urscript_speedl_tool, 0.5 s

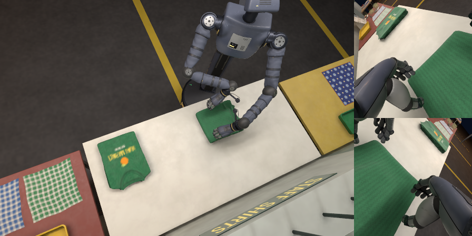R 447 1485 667, 4 100 3, -82 5 -57, 57, tips 15 11 125, 21 83 126, 4 83 125, -12 83 122, -28 86 109. L 474 1486 466, 4 100 1, 98 -4 20, 57, tips 15 -10 124, 21 -83 125, 4 -83 125, -12 -83 122, -28 -85 109. Base. Camera 1584, 10 93 35, 99 -11 0

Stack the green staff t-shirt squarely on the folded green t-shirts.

speedl(in_tool([0.001, 0.000, 0.000, 0.00, 0.00, 0.00]), a=5) # right
rq_move(103) # right
set_thumb([0.000, 0.000, 0.000]) # right
set_index([0.000, 0.000, 0.000]) # right
set_middle([0.000, 0.000, 0.000]) # right
set_ring([0.000, 0.000, 0.000]) # right
set_little([0.000, 0.000, 0.000]) # right
speedl(in_tool([-0.001, 0.003, 0.000, 0.00, 0.00, 0.00]), a=5) # left
rq_move(103) # left
set_thumb([0.000, 0.000, 0.000]) # left
set_index([0.000, 0.000, 0.000]) # left
set_middle([0.000, 0.000, 0.000]) # left
set_ring([0.000, 0.000, 0.000]) # left
set_little([0.000, 0.000, 0.000]) # left
set_base([0.050, -0.003, -0.242])
